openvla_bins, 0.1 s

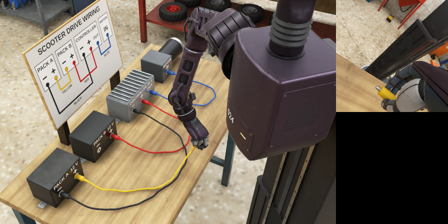R 105 113 1373, -8 72 69, 77 48 -42, 11, tips 13 28 104, 20 52 105, 6 53 105, -8 34 53, -17 33 47. Base. Camera 1072, 0 -73 -68

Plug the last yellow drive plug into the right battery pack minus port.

116 127 123 129 104 124 0 128 128 128 128 128 128 128 128 128 128 128 128 128 128 127 128 128 128
